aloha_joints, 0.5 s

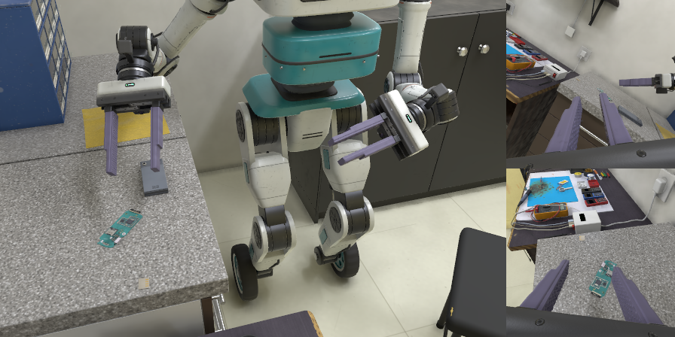R joints -34 27 52 138 -131 67 11, 370 -492 105, 79 -16 -60, -28 -95 -12, 70. L joints 6 -1 -18 106 -108 63 -24, 432 -113 110, 24 -97 -9, -75 -24 61, 30. Torso joints 342. Camera 1064 -457 581, -78 21 -59, 27 96 -1
[0.100, -0.025, -0.319, 1.853, -1.887, 1.095, -0.416, 0.23, -0.599, 0.472, 0.903, 2.410, -2.280, 1.177, 0.189, 0.55, 0.342]

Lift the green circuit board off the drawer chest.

[0.169, -0.033, -0.489, 1.648, -1.798, 0.873, -0.194, 0.23, -0.351, 0.700, 0.594, 2.300, -2.591, 1.522, 0.603, 0.55, 0.341]
